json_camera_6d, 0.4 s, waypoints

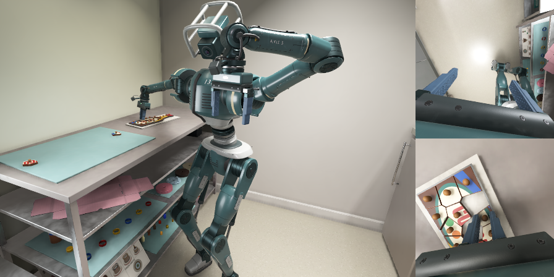R -487 -152 1760, -17 97 19, -69 -26 68, 21. L 63 -65 678, -3 95 32, -65 -26 71, 110. Base. Camera 1335, 3 -95 -32
{"right": {"position": [-0.487, -0.152, 1.760], "rotation": [-0.704, 0.011, -0.710, -0.688, -0.256, 0.679], "gripper": 0.021}, "left": {"position": [0.063, -0.065, 0.678], "rotation": [-0.756, 0.191, -0.626, -0.654, -0.260, 0.710], "gripper": 0.110}, "base": [0.000, 0.000, 0.000]}

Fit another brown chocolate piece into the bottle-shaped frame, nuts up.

{"right": {"position": [-0.487, -0.159, 1.757], "rotation": [-0.704, 0.011, -0.710, -0.688, -0.256, 0.679], "gripper": 0.022}, "left": {"position": [0.063, -0.065, 0.678], "rotation": [-0.756, 0.191, -0.626, -0.654, -0.260, 0.710], "gripper": 0.110}, "base": [0.000, 0.000, 0.000]}
